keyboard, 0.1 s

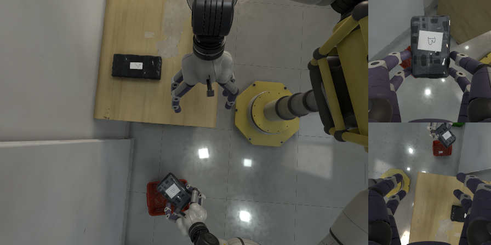R 76 742 139, 2 91 -40, -100 0 -7, 163, tips 29 -94 235, 29 94 235, -29 94 235, -29 -94 235. L -2 1126 -340, -29 92 28, 69 -1 72, 117, tips 29 73 235, 29 -69 234, -29 -69 234, -29 73 234. Camera 1769, 1 100 7, 100 -1 0

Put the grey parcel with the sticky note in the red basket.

L> a7 f19 s13 q3 x15
